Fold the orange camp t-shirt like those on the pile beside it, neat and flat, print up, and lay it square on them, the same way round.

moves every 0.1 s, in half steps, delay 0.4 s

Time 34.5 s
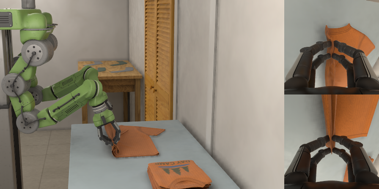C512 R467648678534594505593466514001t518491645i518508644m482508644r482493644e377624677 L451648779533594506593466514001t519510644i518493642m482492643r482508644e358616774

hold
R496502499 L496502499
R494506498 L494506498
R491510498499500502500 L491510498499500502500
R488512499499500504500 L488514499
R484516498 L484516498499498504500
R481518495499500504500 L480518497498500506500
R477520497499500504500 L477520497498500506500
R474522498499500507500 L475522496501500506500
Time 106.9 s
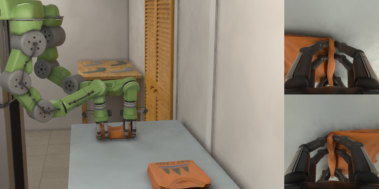C512 R450660736506599515485486598003t519489645i518508643m482511645r482490645e389612678 L483660741497600509515509402004t518510645i518490644m482490644r482510644e412599761

R497478500497500500500 L496478502498500499500r500466478
R497476500 L499474502496500499500
R499472502 L499472502
R499470502497500500500 L499470502496500499500
R498466503 L498466503496500499500
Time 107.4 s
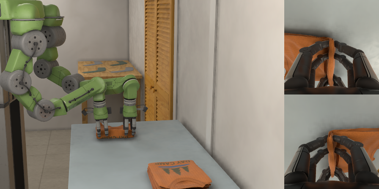C512 R450656737506599514485487598003t519489645i518508643m482511645r482490645e389611679 L483656742497600507515507401004t518510645i518490644m482490644r482510644e411598762

R498462503496500499500 L498460503496500499500
R498458503 L498458503496500499500
R498458503496500499500 L498458503494500501500
R498456503 L498456503494500501500
R498456503496500499500 L498456503494500501500
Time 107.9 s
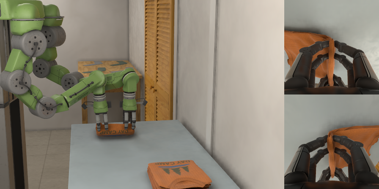C512 R450648737506599512485489598003t519489645i518508643m482511645r482490645e391608681 L483648742498600502515503401004t518510645i518491644m482490644r482510644e411595763

R499456502 L498456503496500499500
R498456503497500500500 L499456502496500499500
R498458503497500500500 L499458502496500499500
R498462503496500499500 L498460503494500501500
R499464502 L498464503494500501500
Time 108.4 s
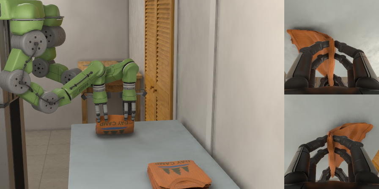C512 R450636738507599509485492599003t519489645i518508643m482511645r482490645e393602683 L483637743499600497515498401004t518510645i518491644m482491644r482510644e410590764

R499466502497500500500 L498466503496500499500
R497470500497500500500 L499470502496500499500
R497474500 L499474502r500465478e506498502
R497478500498500499500 L499476502497500500500
R499482502 L499480502
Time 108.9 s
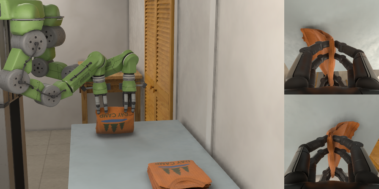C512 R450626739507600506485495599003t519489645i518508643m482511645r482490645e395595685 L483627744499600493515493401004t518510645i518491644m482491644r482510644e411586765

R499484502498500499500 L497484500498500499500
R497484500i500468480 L497486500498500499500e504504501
R497486500 L497486500
L498492499
L498498499499500502500
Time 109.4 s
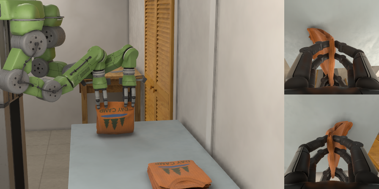C512 R450621739507600505485496599003t519489645i518508643m482511645r482490645e396591686 L483621744500600490515491402004t518510645i518491644m482491644r482511645e411584765

hold
L498498499500500500500
hold
hold
hold
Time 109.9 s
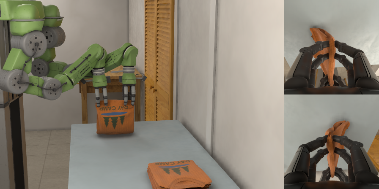C512 R450619739507600505485497599003t519489645i518508643m482511645r482490645e396590687 L483620744499599489515489402004t518510645i518491644m482491644r482511645e412584765

hold
R498498499 L497498500
R498490499e498484499 L497490500e500492500
R497474498e498468499 L497474500e503478500
R497458498e500456500 L498458499e502460501
R496448499e502448501 L498448499e500448500
R497440500e503442502 L498438499e503442500
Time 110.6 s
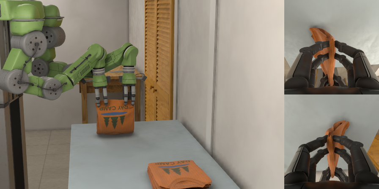C512 R450619739507600505485496599003t519489645i518508643m482511645r482490645e396588687 L483619744499599490515490402004t518510645i518491644m482491644r482511645e412584765

R497440500e503444502 L497440500e503444500
R498446499e502448501 L498446499e500448500
R498452499e502452501 L498452499e500452500
R498456499e502454501 L498454499e500456500
R498460499e502458501 L497460500e500462500
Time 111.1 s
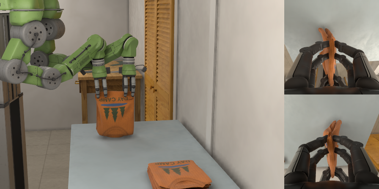C512 R450605739507600505485496599003t519489645i518508643m482511645r482490645e396575687 L483605744500599489515490402004t518510645i518491644m482491644r482511645e412570765

R498472499e501468498 L497472500e497470500
Re500484500 Le497484500
R497496500 L498496499
hold
hold
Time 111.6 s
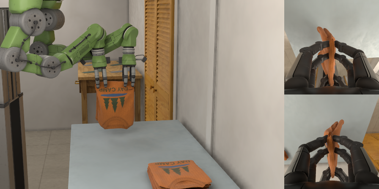C512 R450595739507600505485497599003t519489645i518508643m482511645r482490645e396564686 L483595744500599489515490402004t518510645i518491644m482491644r482511645e412560765

hold
hold
hold
hold
hold
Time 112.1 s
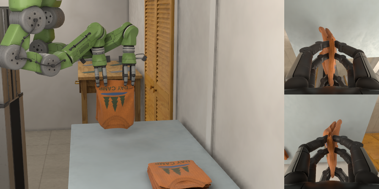C512 R450594739507600505485496599003t519489645i518508643m482511645r482490645e396563686 L483595744499599489515490402004t518510645i518491644m482491644r482511645e412559765

hold
hold
hold
hold
hold
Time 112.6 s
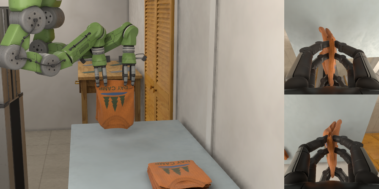C512 R450594739507600505485496599003t519489645i518508643m482511645r482490645e396563686 L483595744499599489515490402004t518510645i518491644m482491644r482511645e412559765

hold
hold
hold
hold
hold
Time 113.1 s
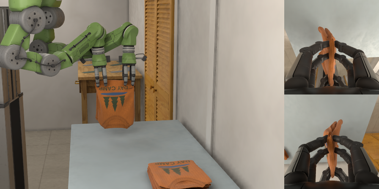C512 R450594739507600505485496599003t519489645i518508643m482511645r482490645e396563686 L483595744499599489515490402004t518510645i518491644m482491644r482511645e412559765

B500499500
B503494500
B507486500
B512477500
B516469500
B520460500
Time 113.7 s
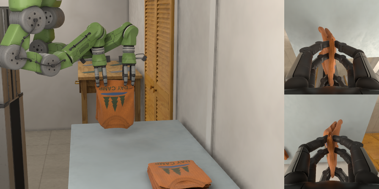C512 R450594739507600504485497599003t519489645i518508643m482511645r482490645e396563685 L483595744500599489515489402004t518510645i518491644m482491644r482511645e412559765

B523453500
B526447500
B529443500
B531440500
B532437500
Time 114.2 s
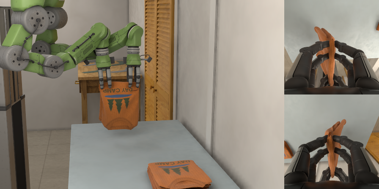C512 R459594721507600505485497599003t519489645i518508643m482511645r482490645e404563668 L491595726499599489515490402004t518510645i518491644m482491644r482511645e421559747

B532436499
B532436499
B531438500
B529441500
B527445500
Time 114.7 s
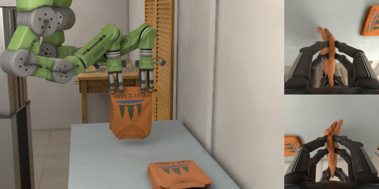C512 R474594689507600505485497599003t519489645i518508643m482511645r482490645e420563636 L507595694499599489515490402004t518510645i518491644m482491644r482511645e436559715

B525450500
B522457500
B518465500
B514473500
B510481500
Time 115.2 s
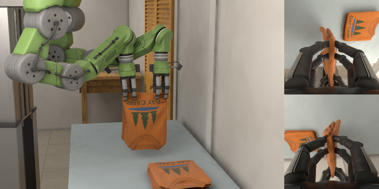C512 R488594658507600505485496599003t519489645i518508643m482511645r482490645e434563606 L521595663499599490515490402004t518510645i518491644m482491644r482511645e450559685

B505490500
hold
hold
hold
hold
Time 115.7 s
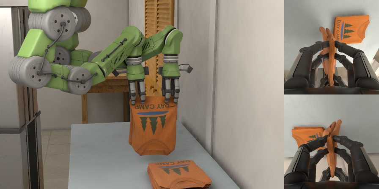C512 R495594645507600505485496599003t519489645i518508643m482511645r482490645e440563593 L528595650499599490515490402004t518510645i518491644m482491644r482511645e457559672

R501500496
hold
hold
hold
hold
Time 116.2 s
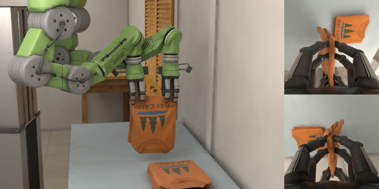C512 R494594646507600505485497599003t519489645i518508643m482511645r482490645e440563593 L527595651499599489515490402004t518510645i518491644m482491644r482511645e457559672

hold
hold
hold
hold
hold
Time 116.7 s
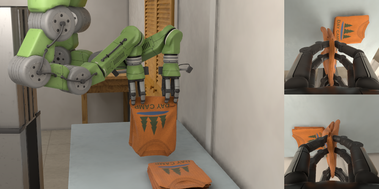C512 R494594645507600505485496599003t519489645i518508643m482511645r482490645e440563593 L527595651499599489515490402004t518510645i518491644m482491644r482511645e457559672

hold
hold
hold
hold
hold
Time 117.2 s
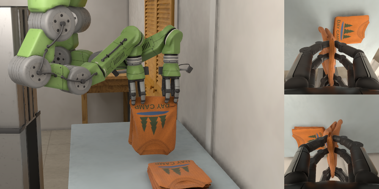C512 R495594645507600505485496599003t519489645i518508643m482511645r482490645e440563593 L528595650499599490515490402004t518510645i518491644m482491644r482511645e457559672

hold
hold
hold
hold
hold
